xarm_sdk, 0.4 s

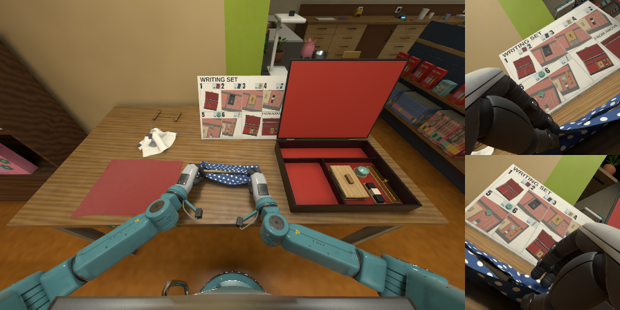R 475 -69 840, 64 17 -75, 76 -5 64, 20, tips 15 29 125, 21 64 125, 4 64 126. L 497 119 851, 58 -28 -76, -79 5 -62, 0, tips 13 -38 125, 22 -47 125, 5 -48 125. Base. Head 0 49. Camera 145 0 1363, 66 0 -75, 0 -100 0
right.set_servo_cartesian([475.1, -69.0, 840.2, 139.3, -9.4, 93.9])
right.set_gripper_position(174)
right.move_thumb(15.4, 29.4, 124.6)
right.move_index(21.1, 64.0, 125.4)
right.move_middle(3.9, 64.0, 125.7)
left.set_servo_cartesian([497.0, 118.7, 850.9, -141.1, -10.7, -102.4])
left.set_gripper_position(0)
left.move_thumb(13.3, -38.3, 125.4)
left.move_index(21.7, -47.1, 124.5)
left.move_middle(4.6, -47.9, 124.8)
base.move(0.0, 0.0, 0.0)
head.move(0.0, 48.6)

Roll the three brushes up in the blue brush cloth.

right.set_servo_cartesian([479.4, -70.0, 837.5, 139.3, -9.4, 93.9])
right.set_gripper_position(175)
right.move_thumb(15.2, 28.9, 124.7)
right.move_index(21.1, 63.8, 125.6)
right.move_middle(4.0, 63.9, 125.7)
left.move_thumb(16.2, -53.5, 120.9)
left.move_index(20.5, -41.1, 121.6)
left.move_middle(4.7, -45.5, 123.5)
base.move(0.0, 0.1, 0.0)
